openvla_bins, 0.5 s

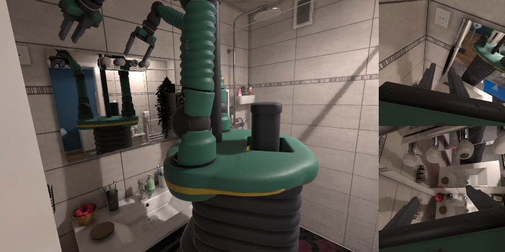R -298 -384 943, -54 77 34, 55 3 83, 110. L -445 -327 626, -74 42 52, 49 -19 85, 30. Base. Camera 694, -5 -98 -18

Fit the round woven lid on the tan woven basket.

114 215 92 136 86 112 255 128 128 128 128 128 128 70 128 128 128
